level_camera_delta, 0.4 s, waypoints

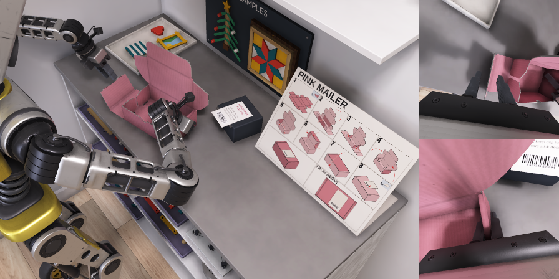R -82 1063 949, 33 83 45, 80 1 -61, 9. L -363 997 1132, 40 92 2, 75 -32 -58, 35. Base. Camera 1090, -1 77 64, 100 1 0

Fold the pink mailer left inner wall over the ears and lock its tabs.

R503510497499500500491 L520542486495499495496 B500500500
